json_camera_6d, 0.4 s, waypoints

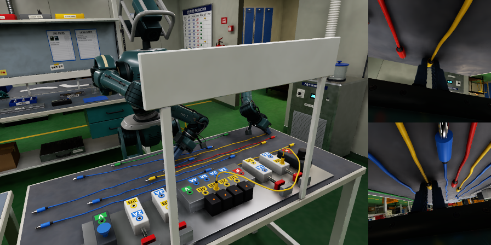R -56 161 1010, -60 80 -3, 45 31 -84, 11. L 442 49 1238, 65 53 55, -46 -30 84, 11. Base. Camera 530, -4 -93 -36
{"right": {"position": [-0.056, 0.161, 1.010], "rotation": [0.665, 0.513, 0.543, 0.449, 0.306, -0.839], "gripper": 0.011}, "left": {"position": [0.442, 0.049, 1.238], "rotation": [-0.608, 0.793, -0.044, -0.457, -0.305, 0.835], "gripper": 0.011}, "base": [0.000, 0.000, 0.000]}

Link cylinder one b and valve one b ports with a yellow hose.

{"right": {"position": [-0.055, 0.146, 1.002], "rotation": [0.670, 0.508, 0.542, 0.451, 0.302, -0.840], "gripper": 0.000}, "left": {"position": [0.440, 0.035, 1.233], "rotation": [-0.610, 0.792, -0.029, -0.449, -0.315, 0.836], "gripper": 0.000}, "base": [-0.001, 0.000, 0.000]}
